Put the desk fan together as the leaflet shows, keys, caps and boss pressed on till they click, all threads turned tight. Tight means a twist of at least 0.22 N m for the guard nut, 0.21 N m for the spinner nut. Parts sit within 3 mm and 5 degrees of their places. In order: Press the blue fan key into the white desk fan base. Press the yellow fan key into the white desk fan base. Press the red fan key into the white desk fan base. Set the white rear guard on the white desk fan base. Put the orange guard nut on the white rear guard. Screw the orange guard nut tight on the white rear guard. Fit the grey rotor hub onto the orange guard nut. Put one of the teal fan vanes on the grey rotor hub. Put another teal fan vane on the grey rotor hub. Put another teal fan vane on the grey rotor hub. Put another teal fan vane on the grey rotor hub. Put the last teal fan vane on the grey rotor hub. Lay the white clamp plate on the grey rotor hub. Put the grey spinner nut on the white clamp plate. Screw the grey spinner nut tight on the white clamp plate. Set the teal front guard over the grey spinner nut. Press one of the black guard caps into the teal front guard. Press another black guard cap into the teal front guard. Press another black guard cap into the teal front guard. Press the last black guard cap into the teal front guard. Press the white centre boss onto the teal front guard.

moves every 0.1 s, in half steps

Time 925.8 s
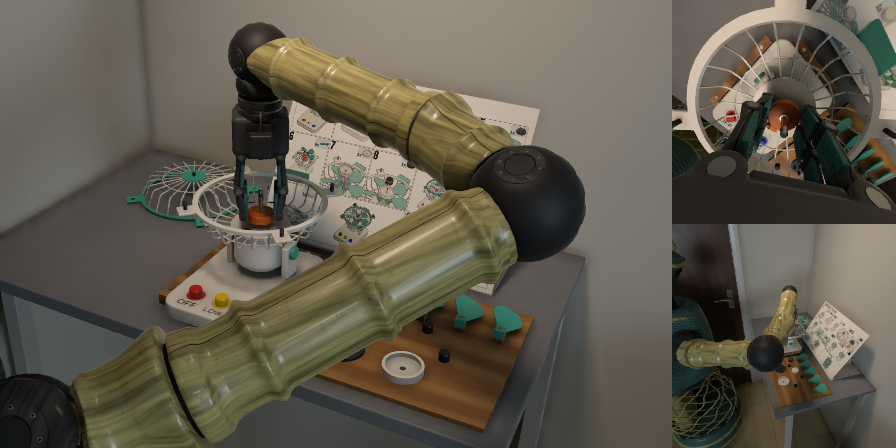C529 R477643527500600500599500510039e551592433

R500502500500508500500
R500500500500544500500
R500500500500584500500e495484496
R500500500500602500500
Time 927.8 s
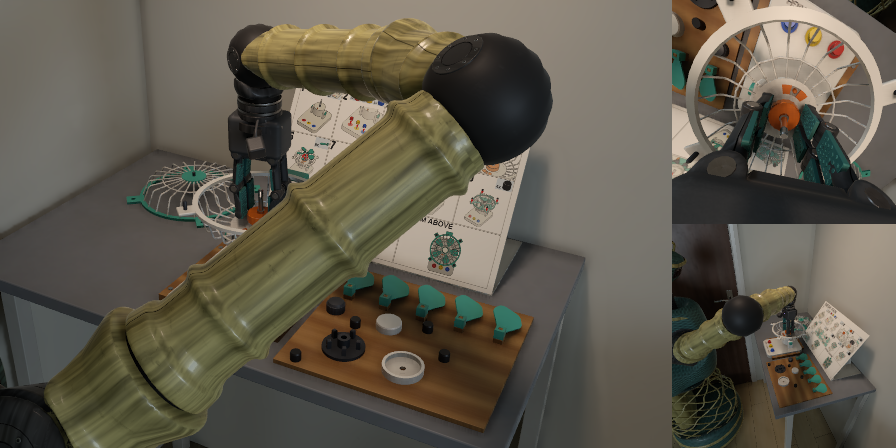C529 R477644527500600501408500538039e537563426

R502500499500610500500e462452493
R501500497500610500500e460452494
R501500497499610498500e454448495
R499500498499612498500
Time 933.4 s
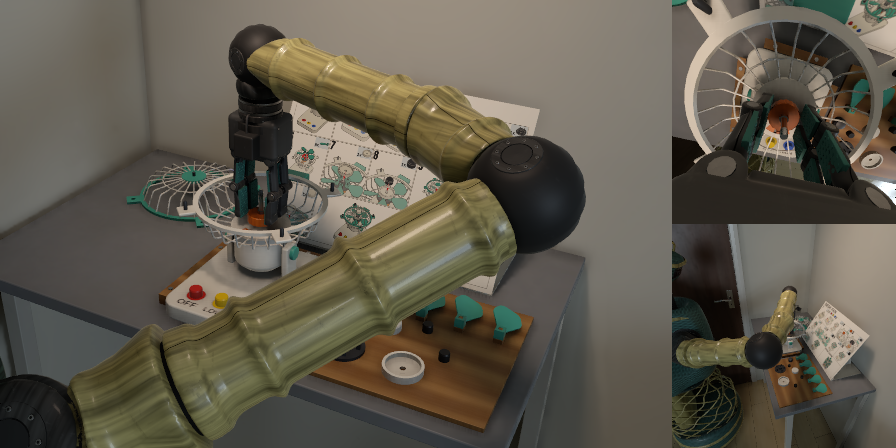C529 R477644527499600500585500447039e550589432

R500500500500604500500e492478493
R500500500500602500500
R498500501500602500500e490476494
R498500501499604498500
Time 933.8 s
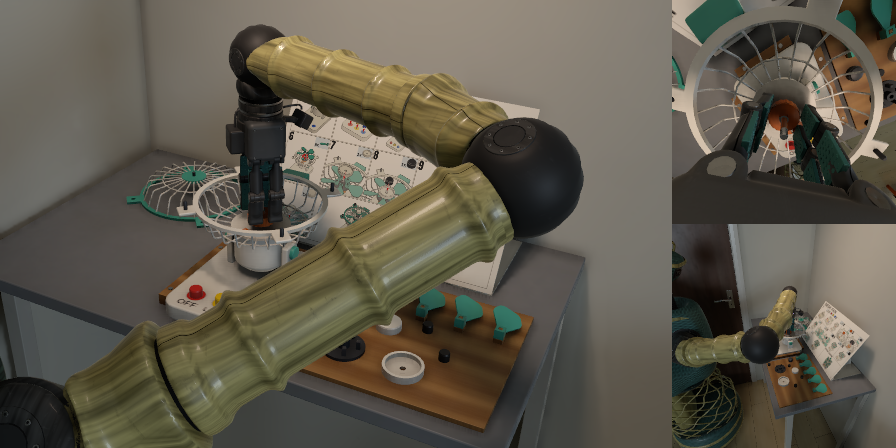C529 R477644527499600500523500403039e548584431

R498500501499604498500e489472492
R500500500500604500500
R500500500500604500500e486470494
R500500500499604498500
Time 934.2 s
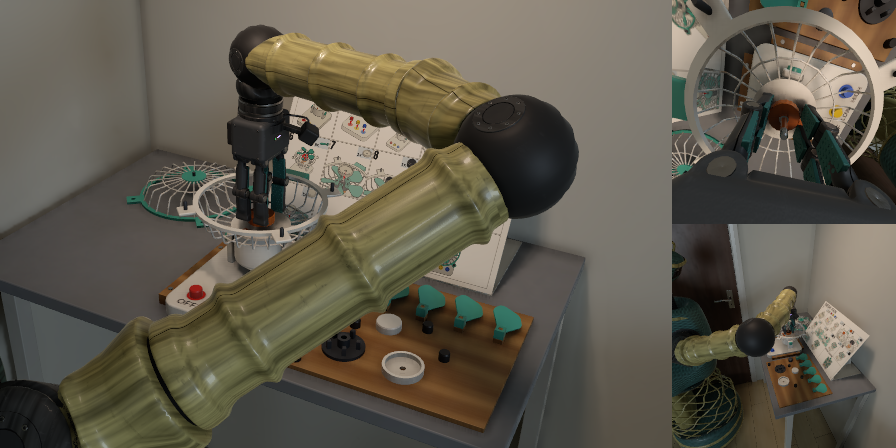C529 R477644527499600500447500415039e546577429

R500500500499604498500e483468493
R500500500499606498500
R500498500499608498500e478464493
R500498500499608498500
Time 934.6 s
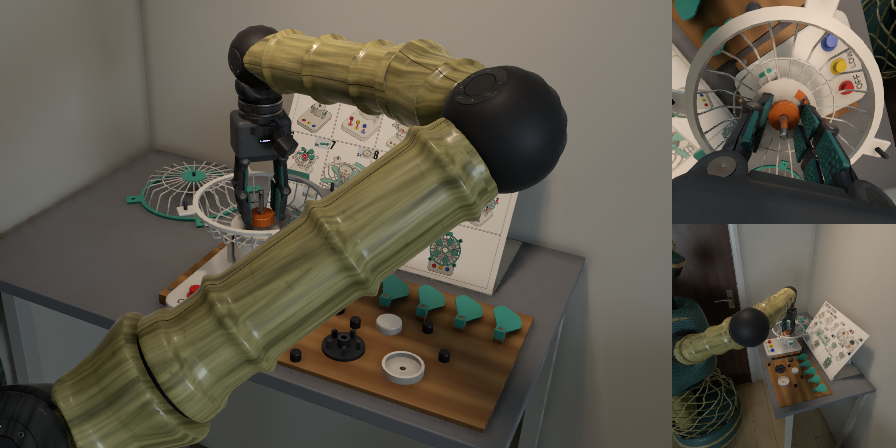C529 R477644527500600501402500479039e542570427

R500498500499608498500e472458495
R500498500499608498500
R500498500500608500500e468454495
R500498500499608498500e465454494
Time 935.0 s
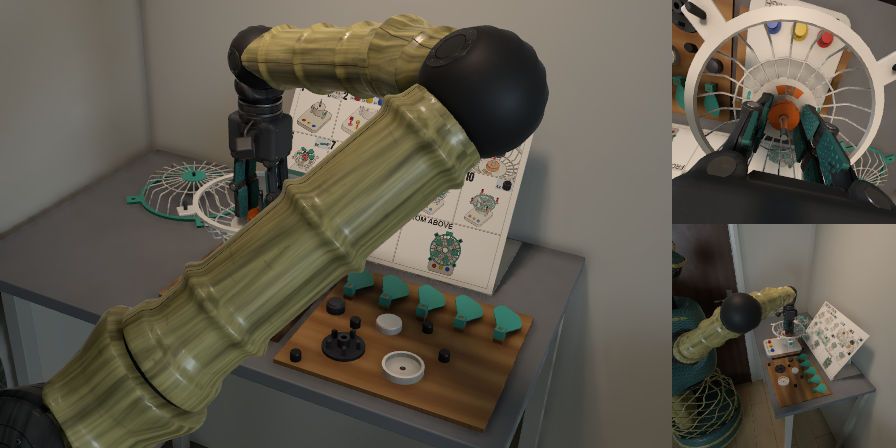C529 R477644527500600500418500557039e535561425

R500498500499608498500
R500498500500612500500e454448495
R500498500499614498500e451446497
R500498500499614498500
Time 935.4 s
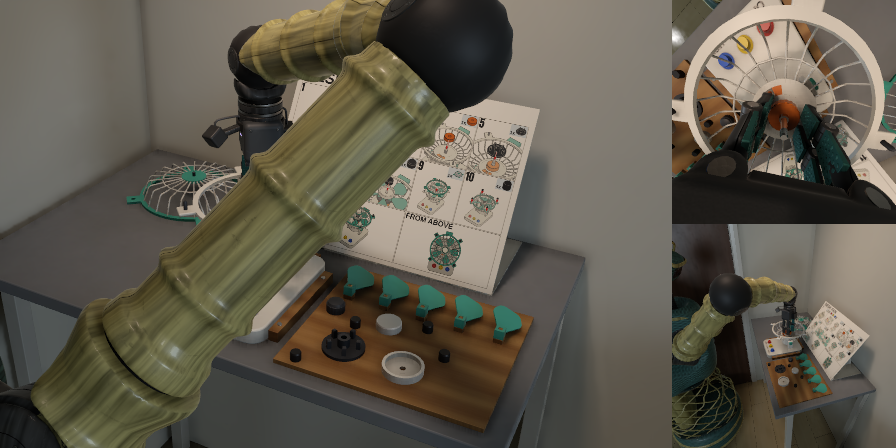C529 R477644527500600500489500599039e526550424

R500498500499608498500e439444496
R500498500499570498500
R500498500499526498500
hold
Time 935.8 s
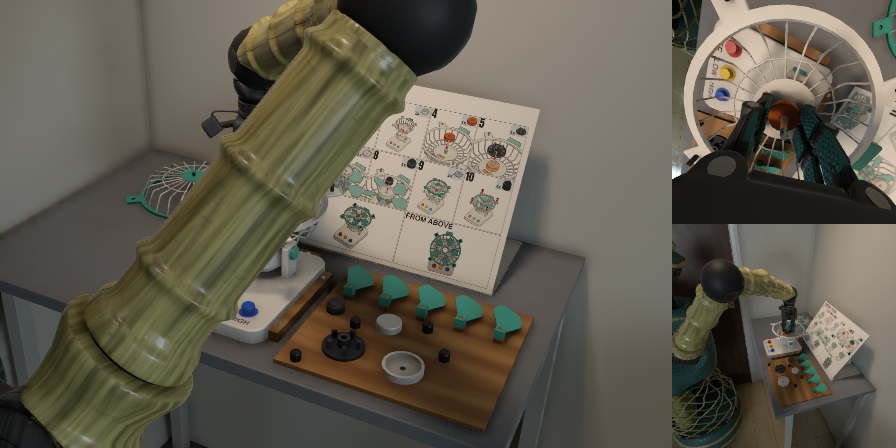C529 R477644527500600500531500595039e517542424

hold
R500498500499500498510
hold
hold
hold
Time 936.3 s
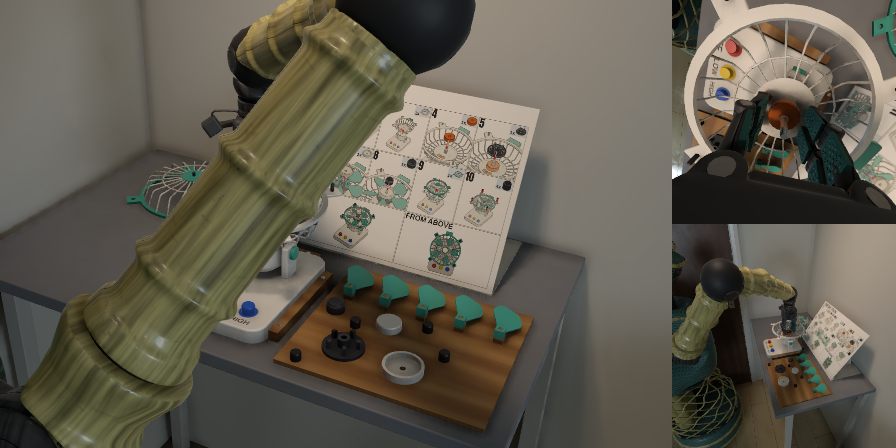C529 R477644527500600500531500595049e517542424

R499500498500478500500
R499500498500432500500e543538500
R500500500500398500500
R501502502498388501500e560560506
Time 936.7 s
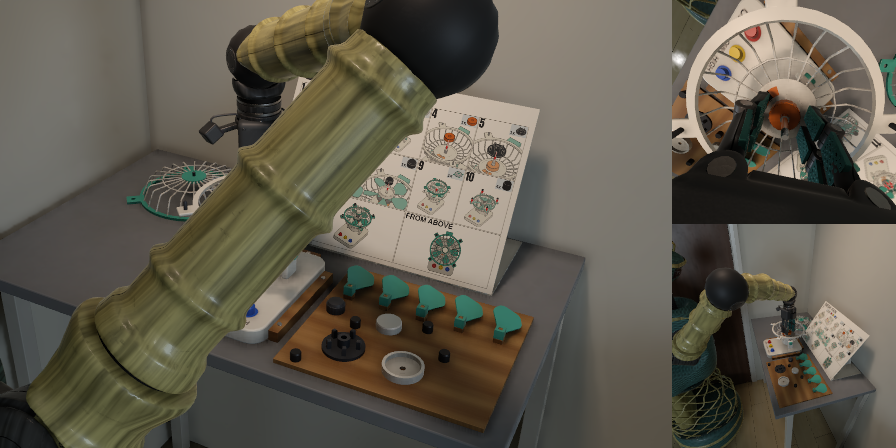C529 R477644527500600500487500599049e524548424

R498500501498388501500
R497500499500390500500e548554506
R499500498500390500500
R500502500500392500500e538550507
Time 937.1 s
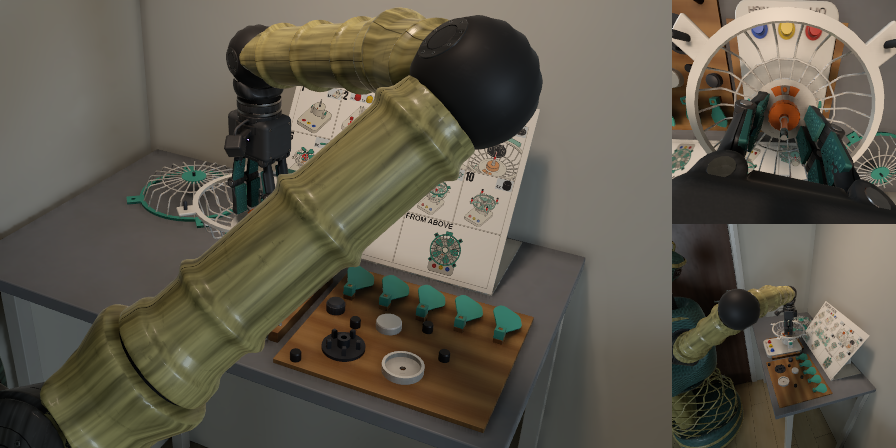C529 R477644527500600500417500556049e534560425

R498500501500392500500
R498500501498392501500e530544509
R498500501498392501500
R498502501500392500500e525542509
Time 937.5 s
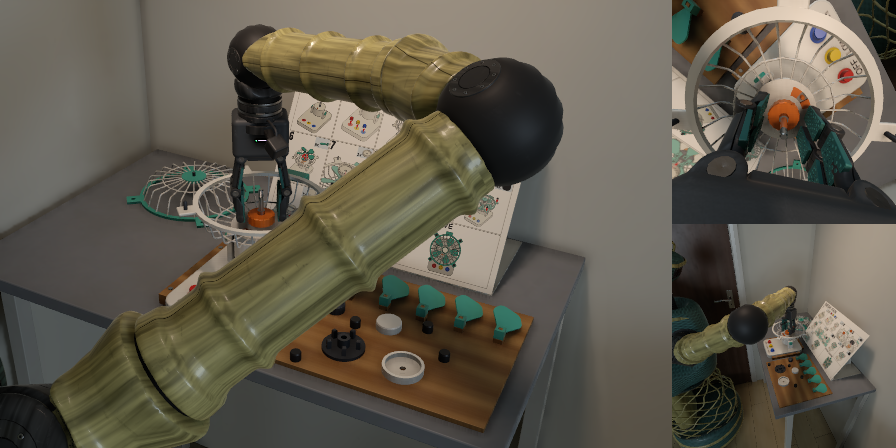C529 R477644527500600500403500478049e541569427

R499500498500392500500
R499500498500394500500e520536508
R498500501500396500500
R498500501498396501500e516534509
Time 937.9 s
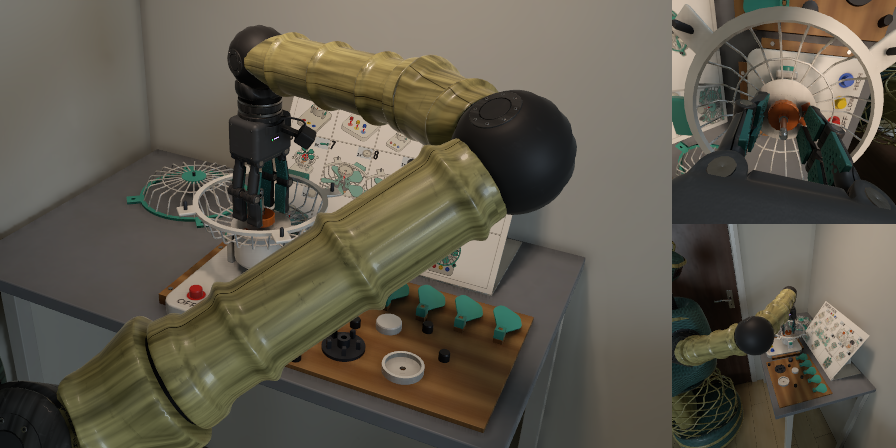C529 R477644527500600500449500414049e545577429

R498498501500396500500
R500500500500396500500e515532508
R499500498500398500500
R498502501500398500500
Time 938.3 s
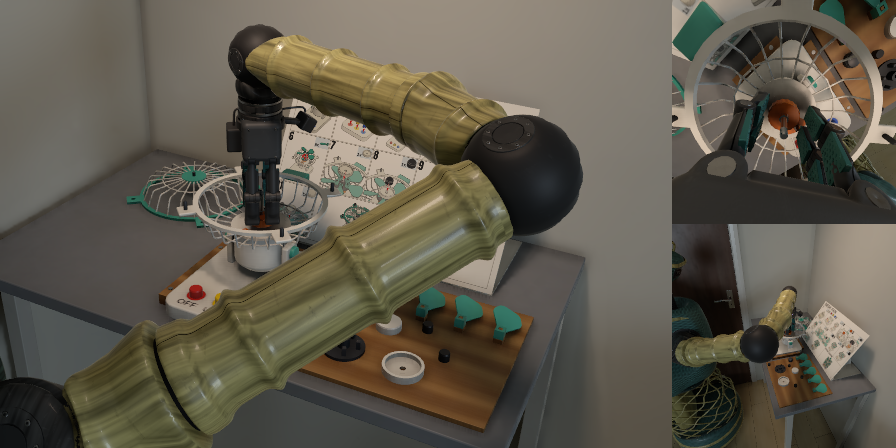C529 R477644527500600500524500403049e548584431

R498500501500396500500e511528508
R500500500500396500500
R500500500498398501500e509526509
R497500499500398500500
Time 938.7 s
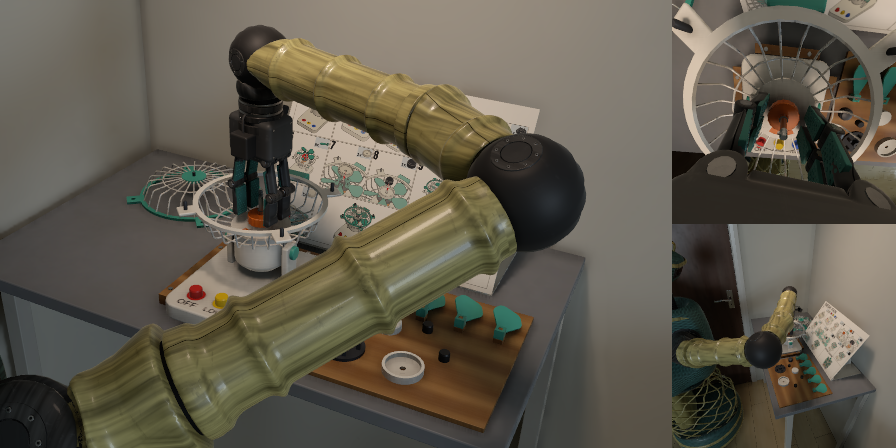C529 R477644527500600500586500449049e550589432

R498500501500396500500e508524507
R499500498500400500500
R500500500500432500500
R498498501500472500480
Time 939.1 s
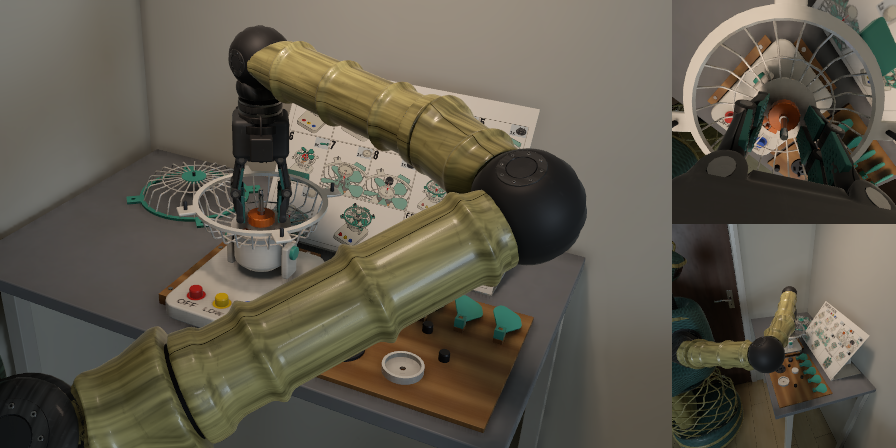C529 R477644527500600500599500514049e552593433

hold
hold
hold
R499500498500504500500
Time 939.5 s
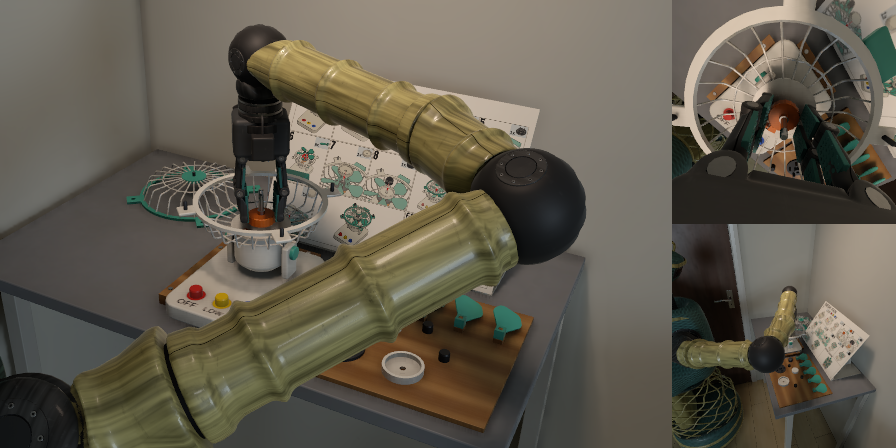C529 R477644527500600500599500516039e552593433

R499500498500536500500e498498501
R499500498500578500500
R499500498500600500500e493480495
R497500499500604500500
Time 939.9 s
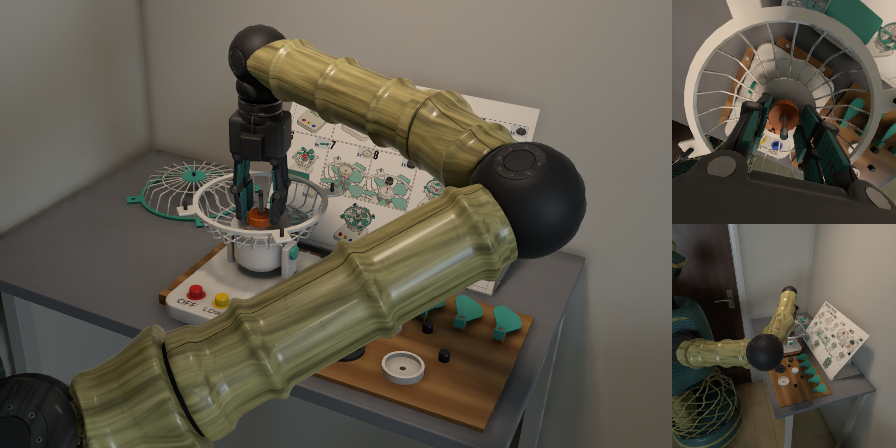C529 R477644527500600500595500469039e551590433

R497500499500604500500e491478496
R497500499500604500500
R497500499500604500500e492476493
R497500499500604500500
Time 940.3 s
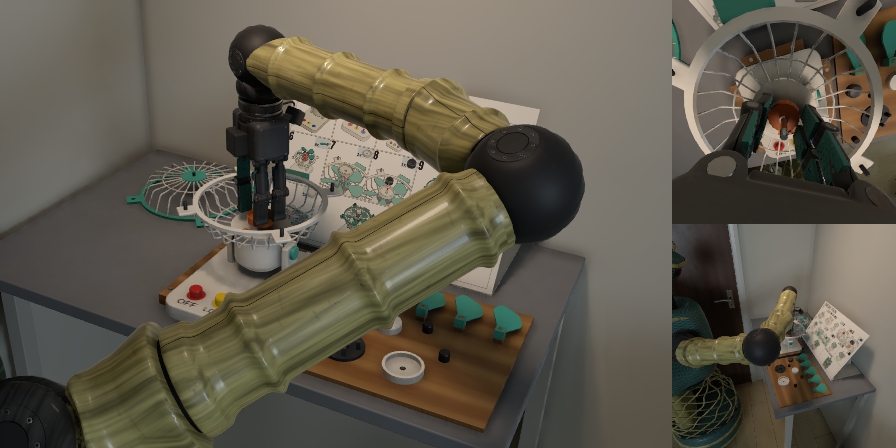C529 R477644527500600500546500411039e549585431

R499500498500604500500e489474492
R497500499500604500500
R497500499500604500500e487474493
R497500499500604500500
